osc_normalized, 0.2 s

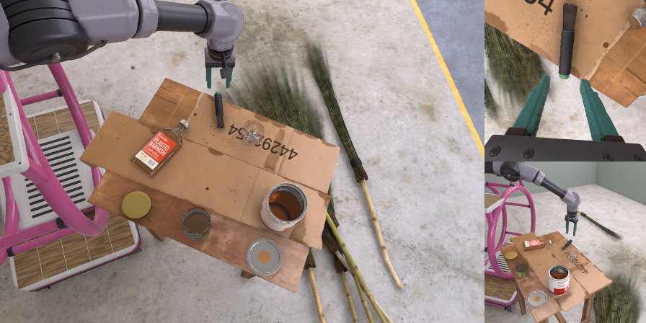R 146 677 811, 0 0 -100, -30 -96 0, 45. Camera 694 437 1624, -32 24 -92, 39 92 10

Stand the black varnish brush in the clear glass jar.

[-0.002, -0.003, -0.002, -0.003, 0.004, -0.001, -0.12]
